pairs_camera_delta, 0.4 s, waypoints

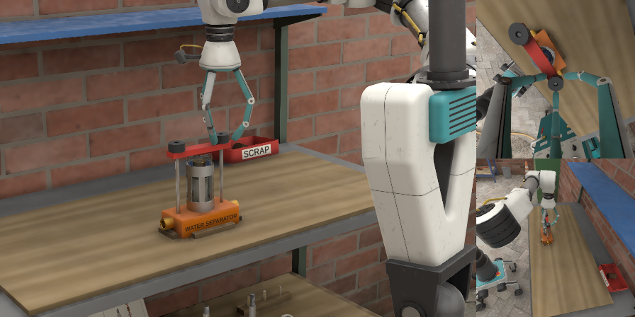R -37 -48 1681, 0 96 28, 44 -26 86, 44, tips 0 -28 200, 25 14 199, -25 15 199. Base. Camera 637, -1 -96 -29

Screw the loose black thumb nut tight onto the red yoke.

position x=+1 y=-24 z=-1 grip=-6 thumb thumb_x=+0 thumb_y=+4 thumb_z=+0 index index_x=-3 index_y=-1 index_z=+0 middle middle_x=+3 middle_y=-2 middle_z=+0 | base forward=+0 left=+0 turn_left=+0.0
